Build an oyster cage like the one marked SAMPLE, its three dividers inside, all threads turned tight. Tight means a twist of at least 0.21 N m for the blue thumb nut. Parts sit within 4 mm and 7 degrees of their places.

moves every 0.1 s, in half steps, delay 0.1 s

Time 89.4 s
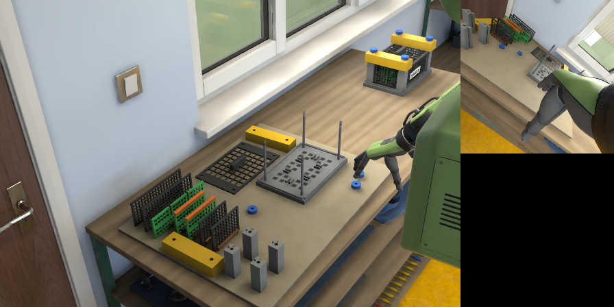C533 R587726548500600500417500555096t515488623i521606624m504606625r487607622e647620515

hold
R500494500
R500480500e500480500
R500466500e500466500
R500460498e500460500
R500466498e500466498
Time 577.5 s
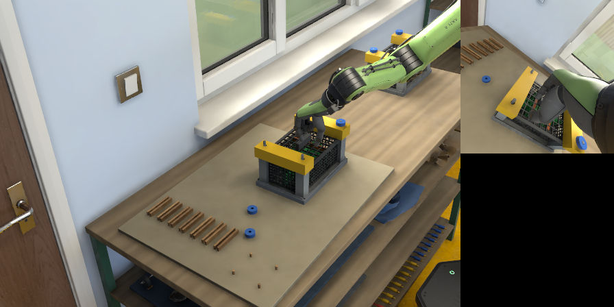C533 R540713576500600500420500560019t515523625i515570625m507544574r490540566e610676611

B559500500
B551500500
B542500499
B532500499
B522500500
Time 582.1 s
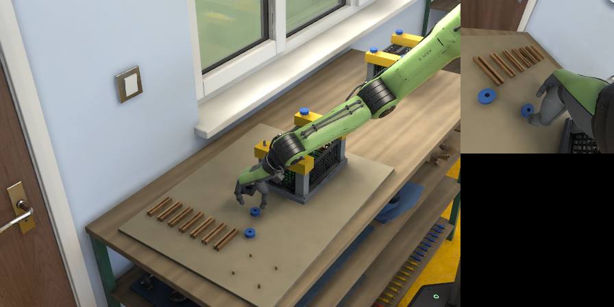C533 R502748559500600500407500537029t515516625i515577625m507544574r490541566e590681582

hold
hold
hold
hold
R505498495
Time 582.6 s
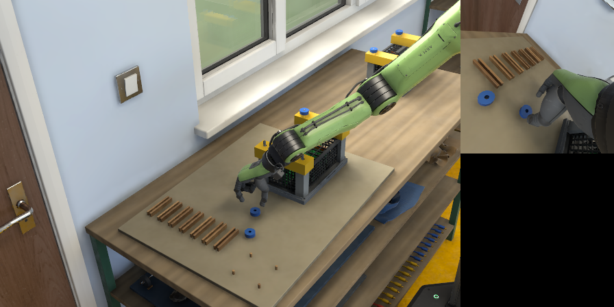C533 R502747559500600500407500537029t515516625i515577625m507544574r490541566e590680582

R509498490500498500500
R509498488
R509498490500498500500
hold
hold
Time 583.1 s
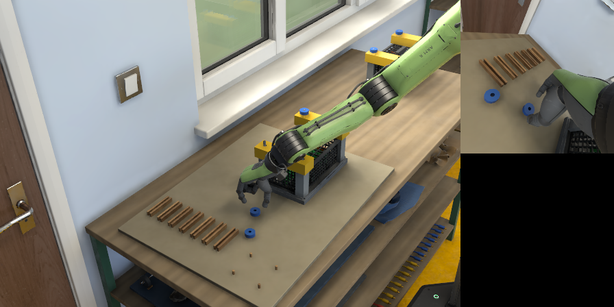C533 R504747557500600500407500535029t515516625i515577625m507544574r490541566e591682583

hold
hold
hold
R499500498
hold
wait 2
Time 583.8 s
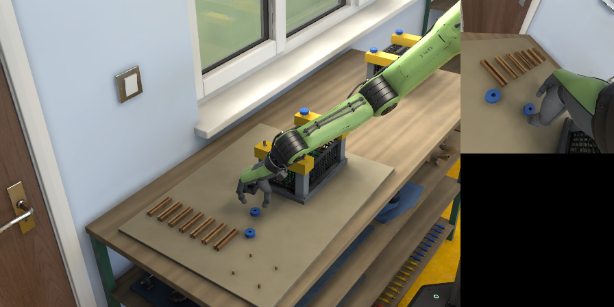C533 R504747556500600500406500535029t515516625i515577625m507544574r490541566e591681582

hold
R502510500e501510502
R500526500e501526502
R500538500e500538500
R499536498e500538500
R500524498e500526500
Re500510500
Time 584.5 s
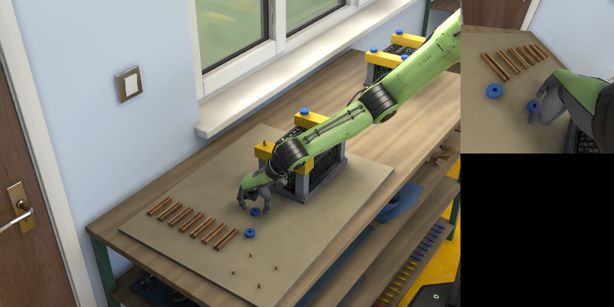C533 R504754556500600500407500535029t515516625i515577625m507544574r490541566e591689583

hold
hold
hold
hold
Rt500510500i500493500
R500500500t500514500i500488500
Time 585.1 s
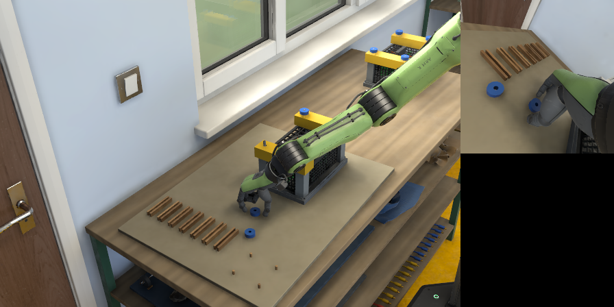C533 R504755556500600500407500535029t515516625i515577625m507544574r490541566e591689583

Rt500513500i500488500
Rt500502500i500498500
Rt501505498i501495498m500500499r500500499
Rt501510497i502491497m500500497r500500497
Rt501511497i501490498
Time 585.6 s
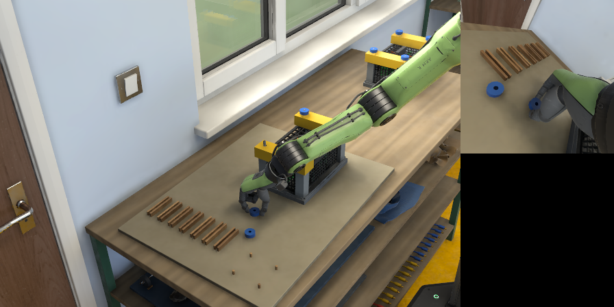C533 R504755556500600500406500535013t515527624i515568625m507544573r490541565e591689583

Rm500500497r500500497
Ri501490498m500500497r500500497
Rt501511497i501489497m500500497
Rm500500497r500500497
R500496500
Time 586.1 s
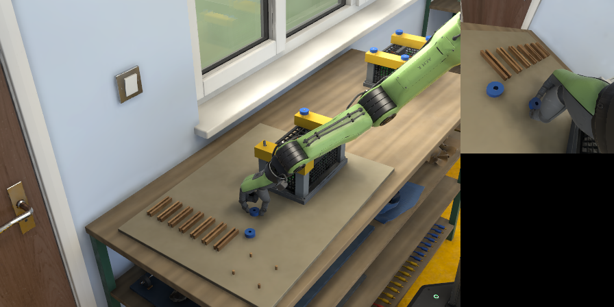C533 R504755556500600500406500535012t515528624i515567625m507544568r490541561e591689583

R500484498m500500497r500501497e500482500
R500466500e500466500
R500452500m500500497r500501498e501456502
R502450500e501458504
R502454500m500501498r500501499e501458502
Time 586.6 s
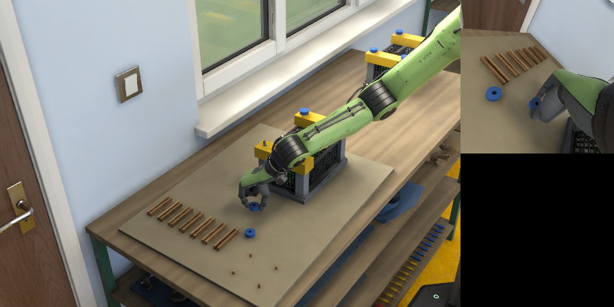C533 R504747556500600500407500536012t515528624i515567625m507544564r490542557e591682583

R500466500e500458498
R500482500e501472496
Re500488498
hold
hold
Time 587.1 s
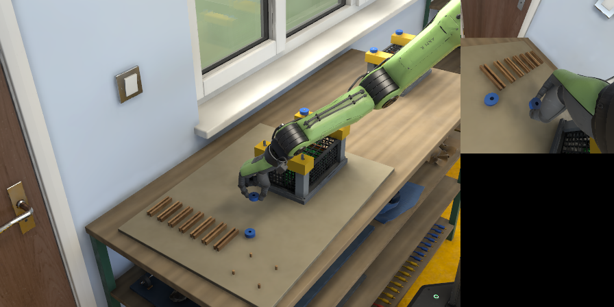C533 R504741556500600500406500535013t515528624i515567625m507545563r490543556e591676583

hold
R491494518499504506500
R479488542497508514500
R469482567493510521500
R463476584490512526500
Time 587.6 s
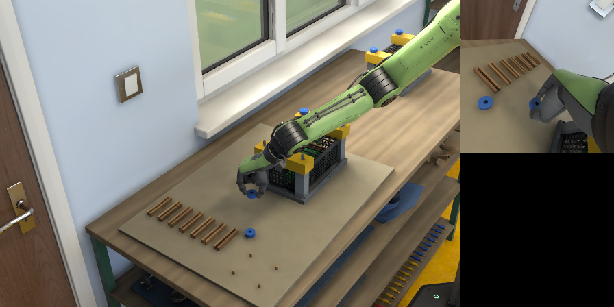C533 R501740562494600499408495539013t515528624i515567625m507545563r490543556e591675589

R460468589489508530500
R460460587488500532500
R466450582490488533500
R472444580494476532500
R489450571502460525500
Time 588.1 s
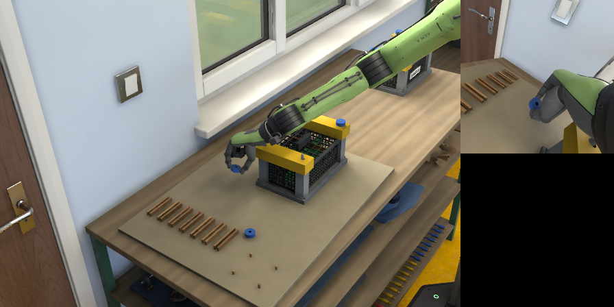C533 R490730584467594489412474539013t515528624i515567625m507545563r490543556e593667612

R506462561510450517500
R524472547517446508500
R533478533520444501500
R540478522522444495500
R540474514523444491500
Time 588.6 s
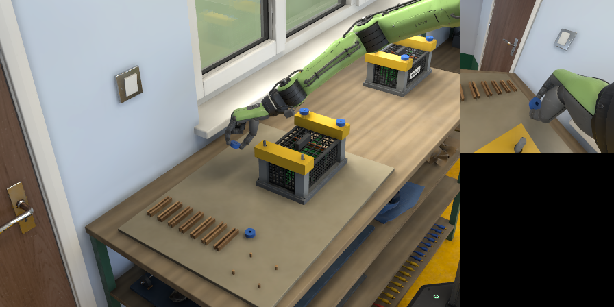C533 R494721597465592484407464493013t515528624i515567625m507545563r490543556e593648631

R537468507524444487500
R533466498522444485500
R530464489521446482500
R529466482519448480500
R534478477519452480500
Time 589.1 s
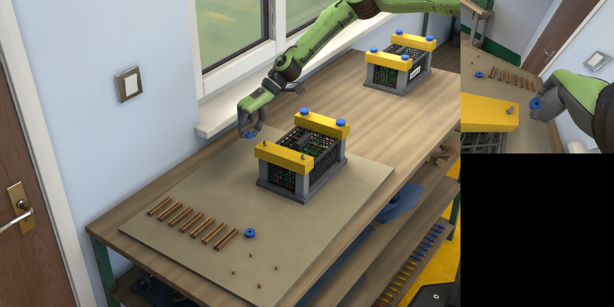C533 R504714597484598490420481443013t515528624i515567625m507545563r490543556e584624630

R539492476517456480500
R538500478514466485500
R530504485511476488500
R518502492506488493500
hold
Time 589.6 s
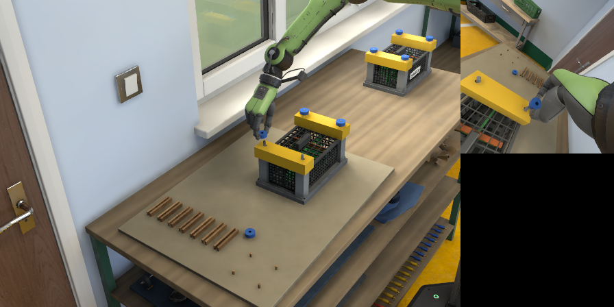C533 R513713592499600500441500419013t515528624i515567625m507545563r490543556e578616623

hold
R500500500500500500500
hold
R500500500500498500500
hold
R500498500
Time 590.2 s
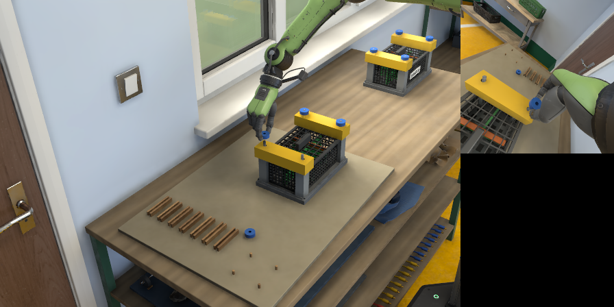C533 R513713592500600500442500419013t515528624i515567625m507545563r490543556e578616623

hold
hold
hold
R502498499500498500500
hold
R502500500
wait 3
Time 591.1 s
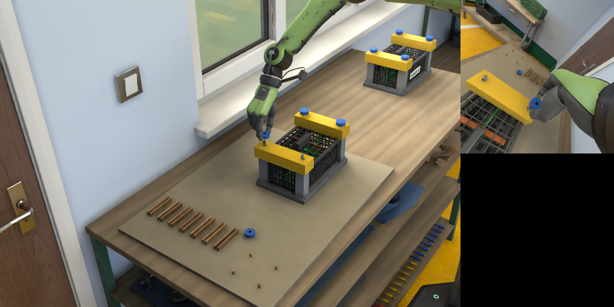C533 R514713592500600500443500418013t515528624i515567625m507545563r490543556e578616623

hold
R500500500
R500502500
R500504500
R500506500
R500508498
R500508498
R500508500e500508500
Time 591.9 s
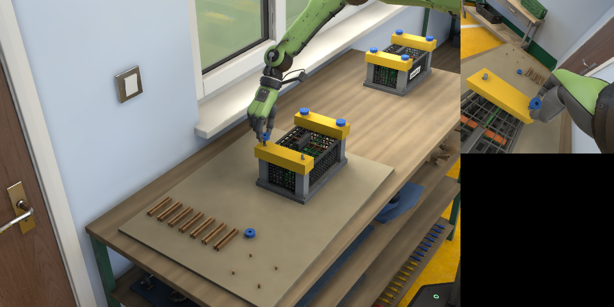C533 R514715592500600500443500418013t515528624i515567625m507545563r490543556e578618623

R500508500e500510500
R500510500e500512500
R500508500e500510500
R500510500e500510500
R500508500e500508500
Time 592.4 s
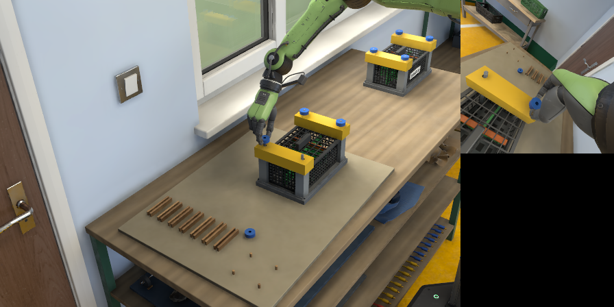C533 R513717592500600500443500418012t515528624i515567625m507545563r490543556e578621623

R502506500e500506500
R502504499e500504500
R502504499t501510498e500504500
hold
hold
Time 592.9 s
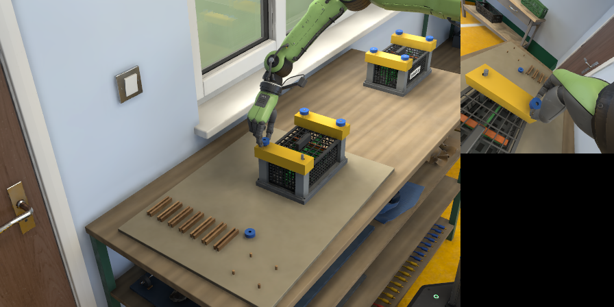C533 R513718592500600500443500418012t515528624i515567625m507545563r490543556e578622623

R502500500
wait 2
Rt501506499i501493499
Rt500501500i500499500
Rt500499500i500501500
Rt500497500i500502500
Rt500496500i500503500
Rt500492500i500506500m500500502r500499501
Rt500492500i500507500m500499506r500499505
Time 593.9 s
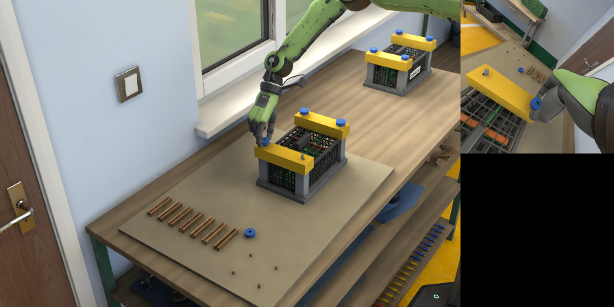C533 R514718592500600500443500418020t514523624i514572625m507545563r490542557e578622623

Rt501494500i501504500r500499505
Rm499500506r500499506
Rm499500506r500499505
hold
hold
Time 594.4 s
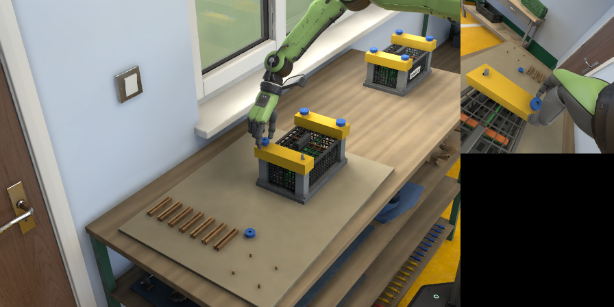C533 R514718592500600500443500418027t515518624i515576625m506544573r490540565e578622623

R499500498r500500501
R499500498500502500500
Rm500500501
R498500500500504500500
hold
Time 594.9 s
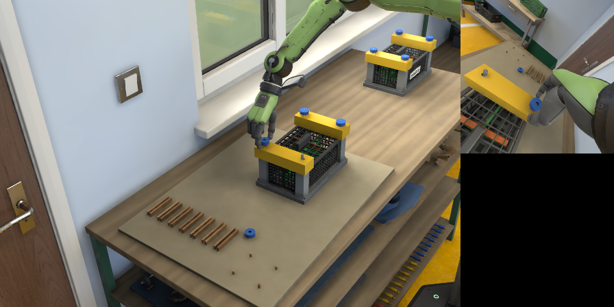C533 R513719592500600500441500419027t515517624i515576625m506544574r490540566e578622623

hold
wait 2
R502498499500498500500
hold
hold
R500498500500498502500
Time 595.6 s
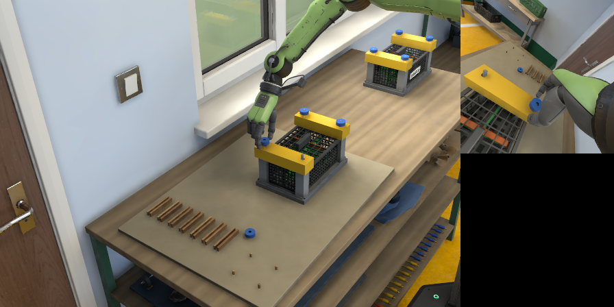C533 R513718592500600500442500419027t515517624i515576625m506544574r490540566e578622623

hold
R502500500
hold
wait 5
R506498510500496498500
R508498518500492498500
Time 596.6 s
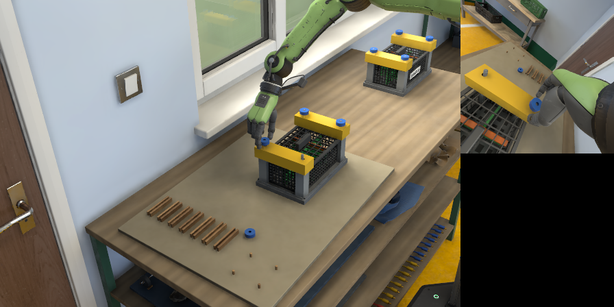C533 R513718592500600500443500418027t515517624i515576625m506544574r490540566e578622624

R502500525
R496500526500502500500
R495500528500502500500
R503500530500498500500i500495500
R512500534499492498500i500493500
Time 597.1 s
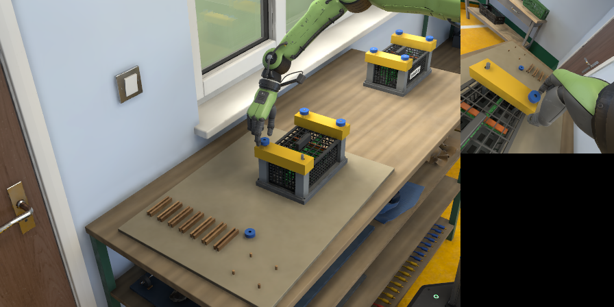C533 R513718598500600500445500417030t515517624i515582626m506544574r490540566e579624625

R522500530499486498500i500491499
R531500518497482495500i501490499
R535500500497478495500i502491499
R531500481497480495500i502495500
R521500466499486496500i502499501
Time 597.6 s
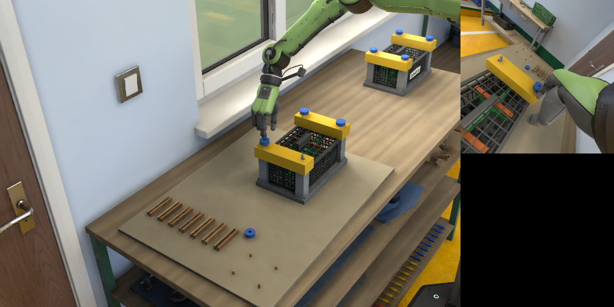C533 R519718603503600498456499410025t515517624i515571624m506543574r490540566e580625627

R505500462500496498500i501501501
R494500466500504500500i500504501
R484500471501510502500i499506501
R479500478503516503500i498508501
R474498490503518505500i498509500
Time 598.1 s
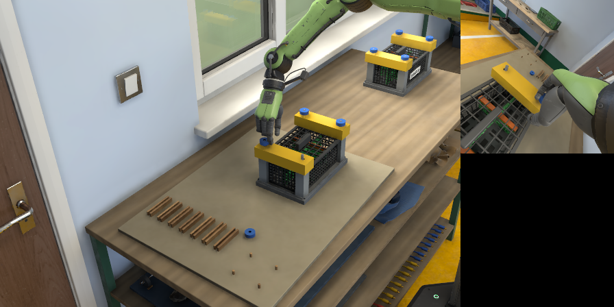C533 R519719595504600498456500410024t515517624i517570625m506544574r490540566e579623625

R469500501503520505500i497509500
R472502514503518505500
R480500524501512502500
R495498530i500498500
R505498530500498500500i501496500
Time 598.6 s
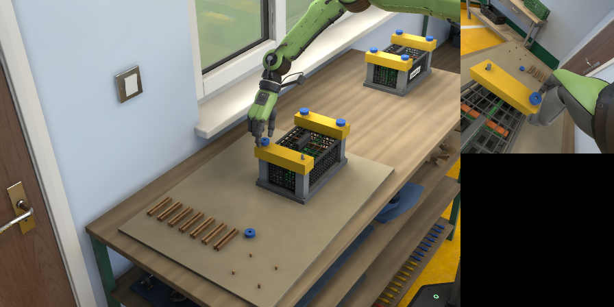C533 R513719597501600500444500417029t515517624i514580626m506544574r490540566e579623625

R512500528500490500500i501495500
R520500528499486498500i501493500
R529500517497482495500i502491499
R536500503495478495500i503490499
R535500482497480495500i503493499
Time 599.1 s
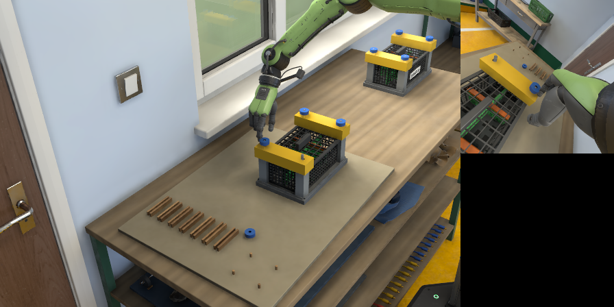C533 R516718604502600498452500412027t515517624i514575625m506543574r490540566e580625627

R523500466499486496500i502499500
R506500460500494498500i500502501
R494500466500502500500i499505501
R484500473501510502500i499506501
R478500480503516503500i499507501
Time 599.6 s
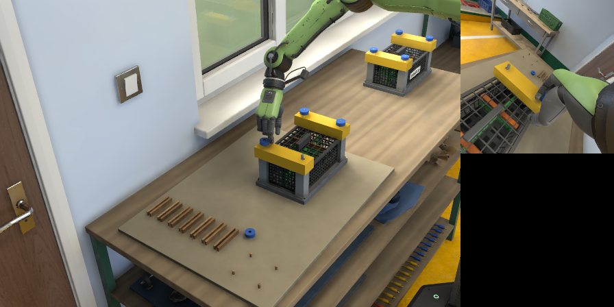C533 R520718596504600498458499409024t515517624i517570625m506544574r490540566e579623625

R474500488503520505500i498508501
R469500499503520505500i497508501
R472502514503516505500i497504500
R482500524501512502500
R495500530500504500500i500498500
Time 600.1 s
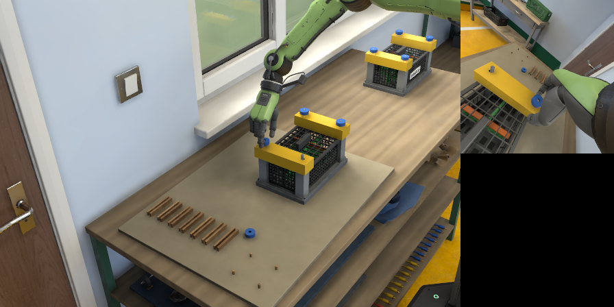C533 R514719595500600500445500416029t515517624i514580626m506544574r490540566e579623625

R503498530500498500500i501496500
R511500530499492498500
R520502528497486495500i501492499
R529502517497480495500i502490499
R534500502495476495500i503490499
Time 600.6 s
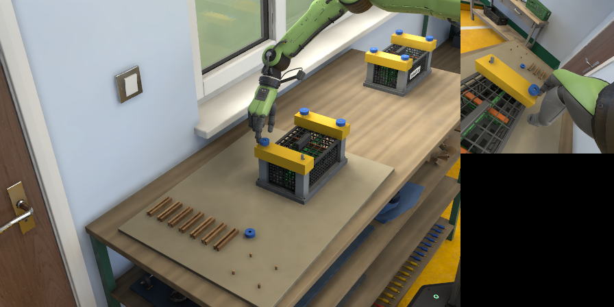C533 R515719603502600499449500414030t515517624i513580625m506544574r490540566e580625627

R533500481497480495500i503493500
R523500466499486496500i502499500
R507500463500496498500i501501500
R494500466502504500500i500505501
R486500472501510502500i499506501
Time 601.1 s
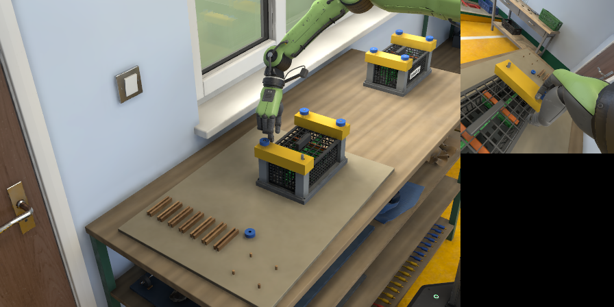C533 R520719597505600497459500409024t515517624i517569624m506544574r490540566e579624625

R480498479503516505500i498508501
R474498490503520505500i498508501
R469498499505520505500i497508501
R472502514503516505500i497504500
R482502524501512504500
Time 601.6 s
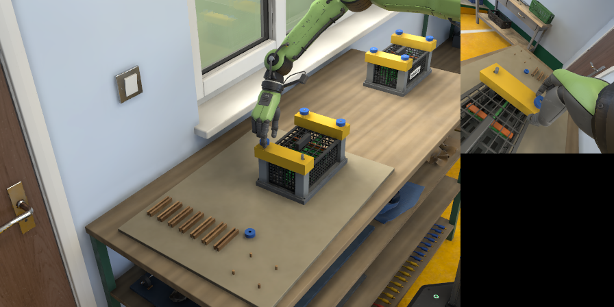C533 R515718594501600500447501415029t515517624i515579626m506544574r490540566e578623624

R495500530500504502500i500498500
R505498530500498500500i501496500
R511498530499492498500i501495500
R520500528499486496500i501493499
R529502517497480495500i502491499
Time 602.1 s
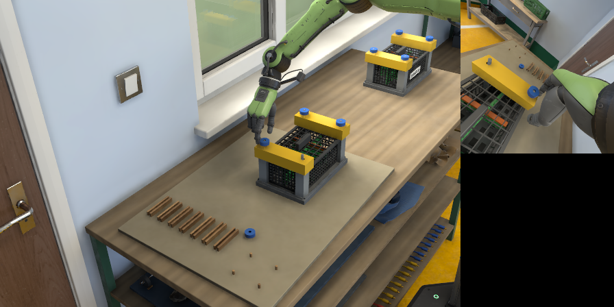C533 R514718601501600499447500415030t515517624i513582626m506544574r490540566e580625626

R536500503497478495500i503491499
R533500481497480495500
R523500466499486496500i502499501
R505500462500496498500i500502501
R494500466500504500500i499506501
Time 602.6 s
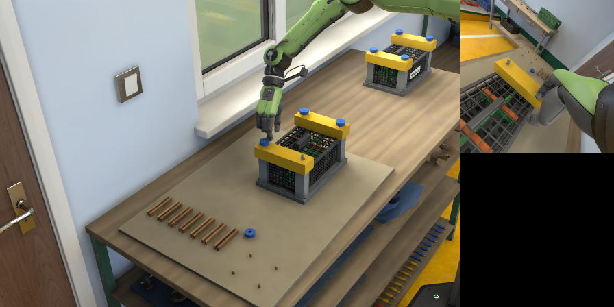C533 R521719599505600498460500409024t515517624i517570625m506544574r490540566e579624626

R486500472501510502500i498507501
R479498478503516505500i498509501
R474498488503520505500i498509500
R470498497505522505500i497507500
R475500494503520505500i498503500
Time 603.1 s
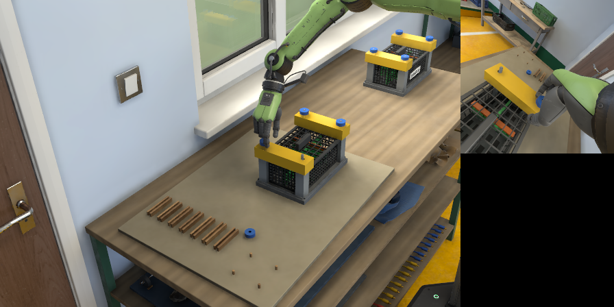C533 R517719593502600499449500414029t515517624i515579626m506544574r490540566e578623624

R483502486501518504500i500499500
R493500486501512502500i501497500
Ri501496500
hold
R500502500
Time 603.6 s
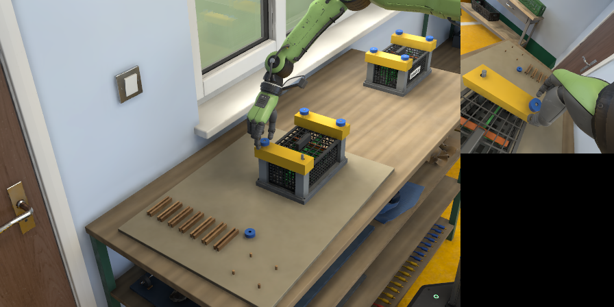C533 R513718591500600501440500420028t515517624i515577626m506544574r490540566e578621623

hold
hold
hold
hold
R501498504498498500500
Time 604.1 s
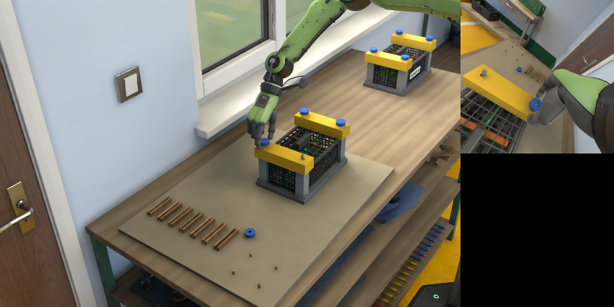C533 R513719592500600501440500420028t515517624i515576626m506544574r490540566e578621623

R500498510498496500500
R495498521500500500500
R489500530502506500500
R498500534500500500500
R512500534499488498500
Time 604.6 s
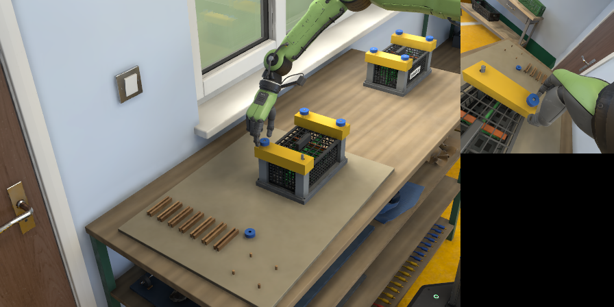C533 R512718597500600500440500420028t515517624i515576626m506544574r490540566e579623625

R519500531497482495500
R524502528497482495500
R529500515497482495500
R535498500497480495500i502494499
R532500479497482495500
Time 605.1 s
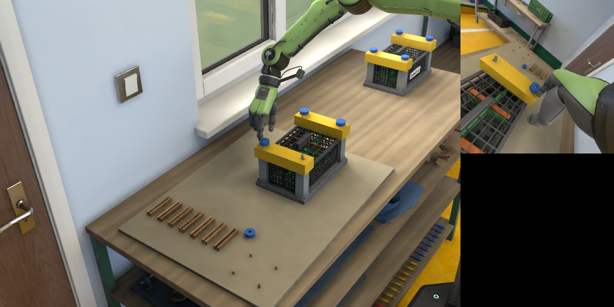C533 R516718604503600498452500412027t515517624i514576625m506543574r490540566e580625627

R523502466499486496500
R506500460500496498500i501503501
R492500463500504500500i500505501
R483500469501510502500i499508502
R477500476503514503500i498511502
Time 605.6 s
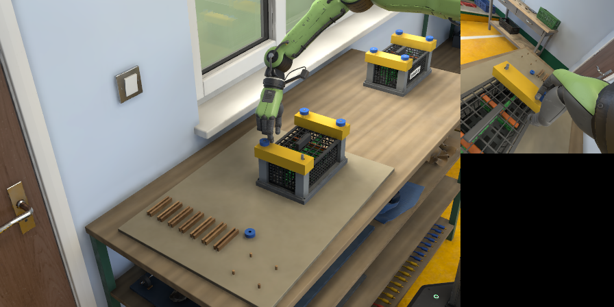C533 R520718596504600497456499410024t515517624i517568624m506544574r490540566e579623625

R470500487503518505500i498511501
R467502500505522505500i498509500
R474502514503518505500i497504499
R487500521501512502500i499498500
R497498528500504502500i500496500
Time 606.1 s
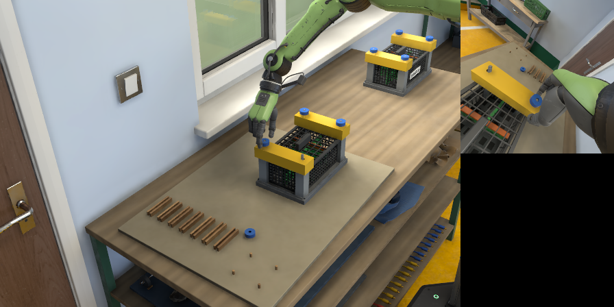C533 R513719596501600499443500418030t515517624i514581625m506544574r490540566e579623625

R506498528500496500500i501496500
R511500530499490498500i501495500
R520502528499486498500i501493499
R529500517497482495500i502491499
R535498500497478495500i502491499
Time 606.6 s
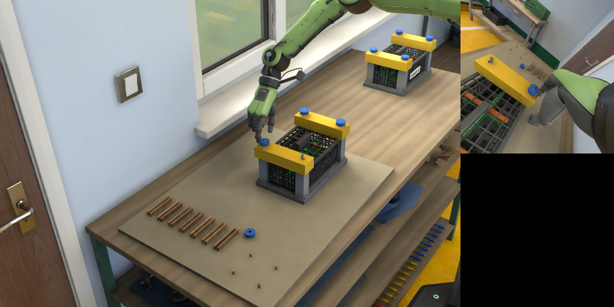C533 R515719603502600499448500414029t515517624i513580625m506544574r490540566e580625627

R531500481497480495500
R521502466499488496500i501499501
R505500464500496498500i500501501
R494500466500504500500i500505501
R484500471501510502500i499508501
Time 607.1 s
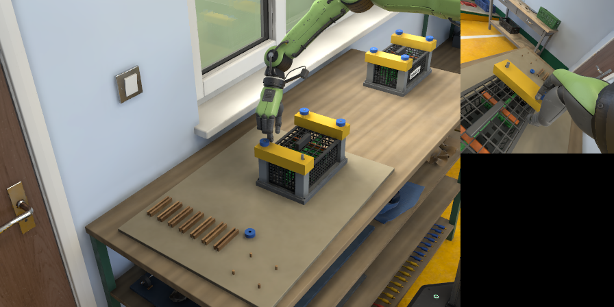C533 R520719598505600497457499410023t515517624i517567624m506544574r490540566e579624626

R477500476503516505500i499512501
R470500487503520505500i498512501
R466500496505522505500i497512501
R472502495503522505500
R483502486501518502500i499500500
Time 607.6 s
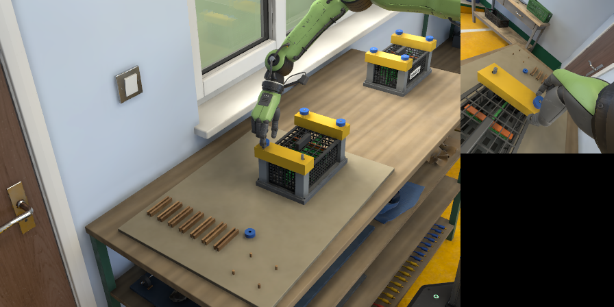C533 R515719593501600500444500417029t515517624i515580626m506544574r490540566e578622624

R493500486501512502500i500496500
hold
hold
Ri500498500
hold
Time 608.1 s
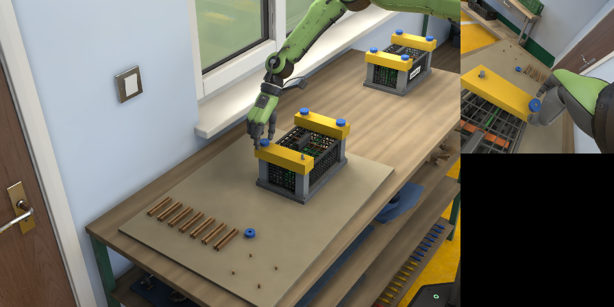C533 R513719592500600500438500421028t515517624i515578626m506544574r490540566e578622623

hold
hold
hold
hold
hold
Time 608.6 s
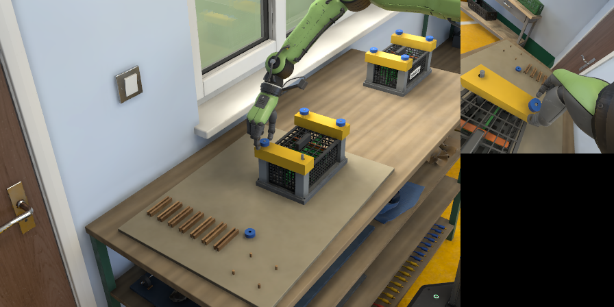C533 R513719592500600500439500421028t515517624i515577626m506544574r490540566e578622623

R502500500
R502500499
hold
R502498499500498500500
hold
R500500500500500500500
R500500500
